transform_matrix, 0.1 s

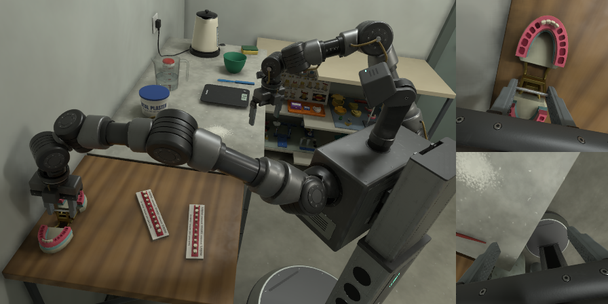R 453 60 121, 0 0 -100, 0 -100 0, 110. L 426 788 46, 5 5 -100, -59 -81 -7, 47. Base. Camera -297 838 774, 61 -51 -61, -58 -81 10
right matrix: 1.000 0.000 0.000 0.453 0.000 -1.000 0.000 0.060 0.000 0.000 -1.000 0.121; gripper: 0.110
left matrix: 0.807 -0.588 0.050 0.426 -0.590 -0.806 0.050 0.788 0.011 -0.070 -0.998 0.046; gripper: 0.047
base: 0.000 0.000 0.000

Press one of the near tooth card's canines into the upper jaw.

left matrix: 0.807 -0.588 0.047 0.426 -0.590 -0.806 0.049 0.788 0.010 -0.067 -0.998 0.046; gripper: 0.044
